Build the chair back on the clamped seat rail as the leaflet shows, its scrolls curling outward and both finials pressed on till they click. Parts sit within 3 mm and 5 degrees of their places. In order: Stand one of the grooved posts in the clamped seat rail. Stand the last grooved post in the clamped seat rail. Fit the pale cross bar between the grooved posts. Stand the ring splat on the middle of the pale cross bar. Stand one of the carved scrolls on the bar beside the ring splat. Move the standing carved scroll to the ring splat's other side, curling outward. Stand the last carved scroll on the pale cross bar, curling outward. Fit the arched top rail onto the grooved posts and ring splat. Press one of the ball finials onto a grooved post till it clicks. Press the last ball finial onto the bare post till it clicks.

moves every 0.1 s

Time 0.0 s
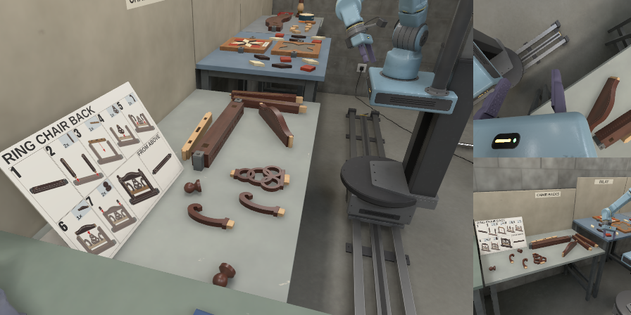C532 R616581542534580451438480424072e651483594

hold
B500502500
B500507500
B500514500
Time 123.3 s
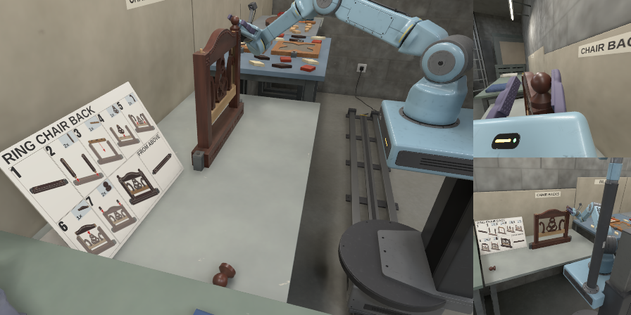C532 R495548560447444437431486571054e578533553

R508509511
R517518517501500499500
R524527521502501498500
R529534514503503495500
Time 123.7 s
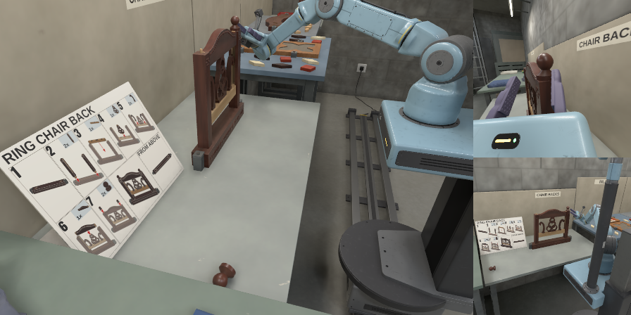C532 R502557567445446436432486571054e582537558

R532538501506505491500
R529536485509507488500e499472489
R521530470511508486500
R512523457511509485500
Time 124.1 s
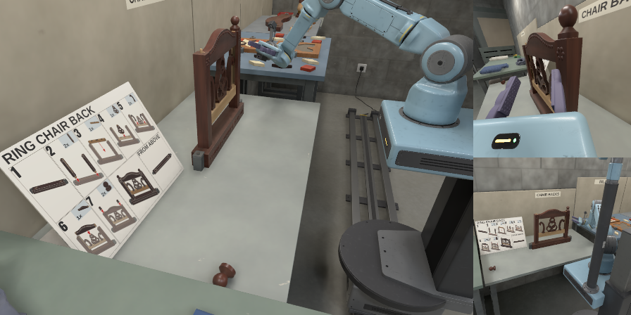C532 R513572559430466437437488577054e582527554

R508518451512509484500
R505514448512508484500
R502513446512507484500
R501512446512506485500
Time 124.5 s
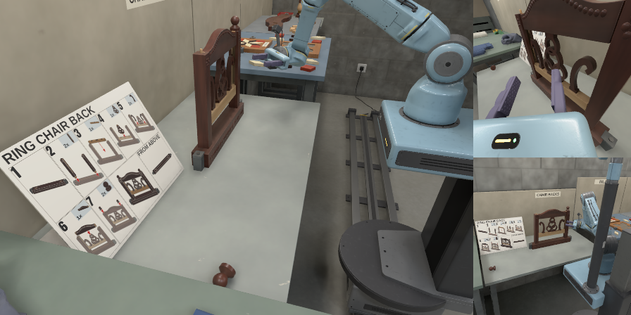C532 R516578536418495443444488582054e572511530

R499511445511506485500
R498511443511505486500e484482427
R497512443510504487500
R496513443510503487500
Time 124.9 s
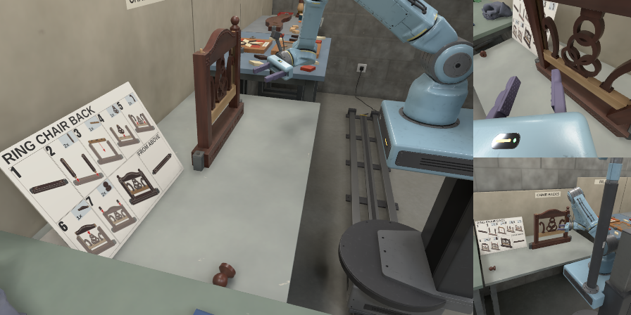C532 R515583512416521450447485584054e566503500

R496514443509502488500
R495515443508500489500
R494515443508499490500
R494515442508499490500
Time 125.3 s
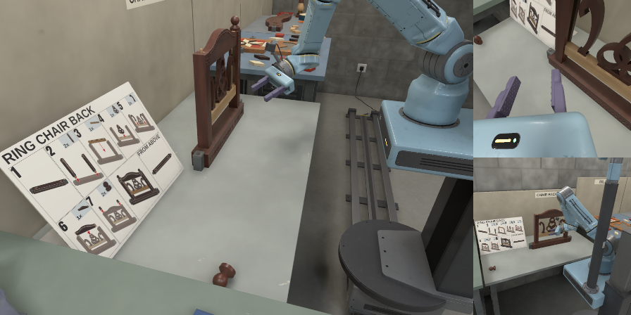C532 R514590487421540454445483581054e567500472

R493517441507498490500e512504437
R492517441506497491500
R491517443506497491500
R491517443506496491500
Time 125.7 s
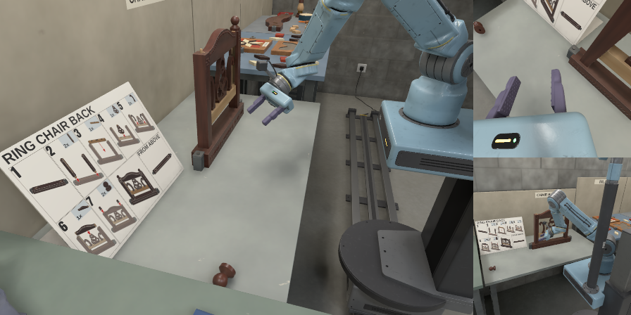C532 R510597462429555456439483577054e573503447

R491517443505495492500
R490517442505495492500
R489516441505495492500
R490516443505494492500e512514470
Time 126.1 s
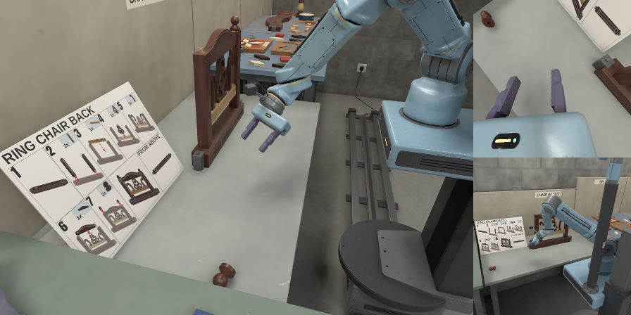C532 R507604440439565455432485572054e579507431

R490516443504494492500e509515474
R490515443504494492500e507516478
R489515443504494492500
R489515446504495492500
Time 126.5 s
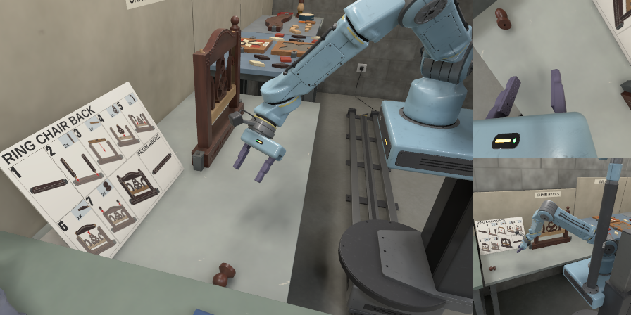C532 R502612413453576455423490563054e582514421

R489514446503495493500
R490515446503494493500
R490516448503494493500e496530486
R489516450503495493500
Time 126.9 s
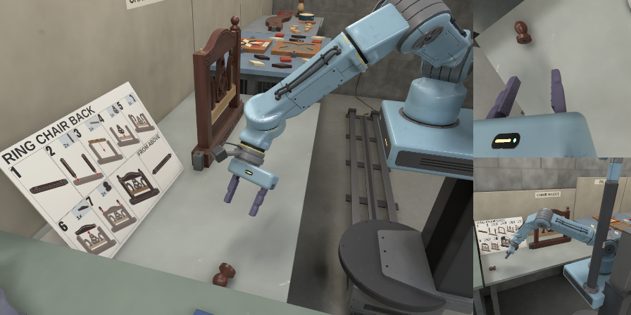C532 R497618389465583456418495557054e581525416

R489518450503495494500
R489520452502495495500
R490521457502496495500
R492519469501497496500
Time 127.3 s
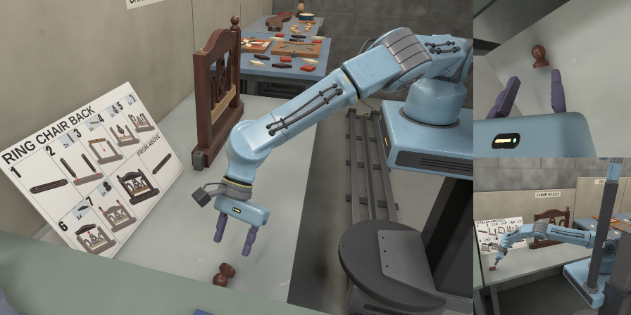C532 R494626372474586457414499552054e577544412

R494517480
R495512489
R497507494
R498503498
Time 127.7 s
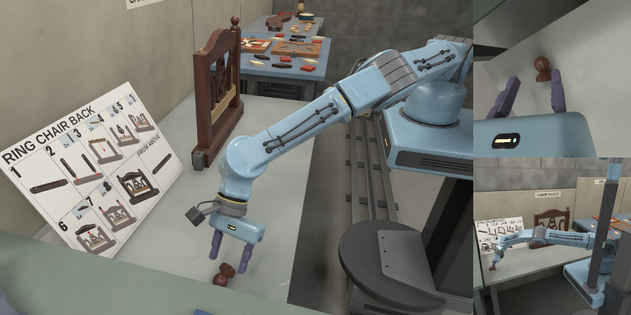C532 R492632365476587457414501551054e574554413

R499502500
hold
hold
hold
R499508498501499500500
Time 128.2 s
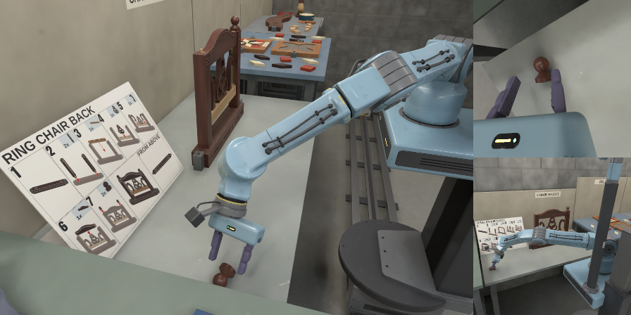C532 R491632365475587457414501551054e574554414

R497516496
R494522494
R494521492
R499517491
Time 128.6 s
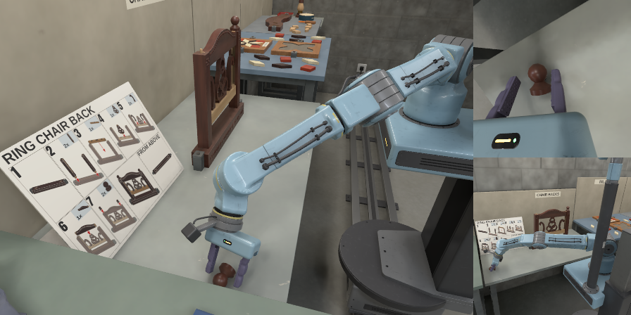C532 R489640363476587458413500550054e571566417

R503509492
R503503495
R501501498
hold
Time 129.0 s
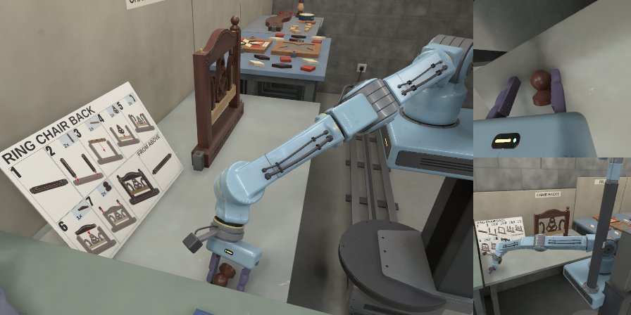C532 R490643361476587458413500550054e571569417

hold
hold
hold
hold
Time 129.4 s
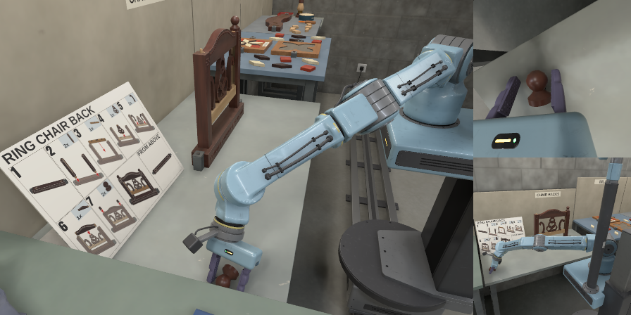C532 R490643361476587457413500550054e571569417

hold
R500500500500500500460
R500500500500500500460
R500500500500500500460
